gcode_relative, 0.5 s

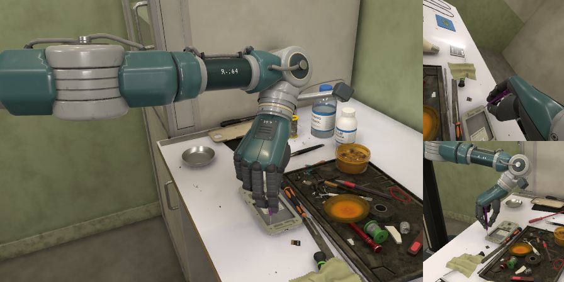R 619 -339 64, -6 -12 -99, -74 -66 12, 0, tips 15 40 124, 25 56 126, 6 51 124, -10 41 61, -21 40 55. Camera 398 -757 447, 26 83 -49, 94 -33 -8

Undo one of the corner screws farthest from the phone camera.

G91 G1 X-0.8 Y0.1 Z0.2 A-0.3 B-0.1 C3.1 S0.0
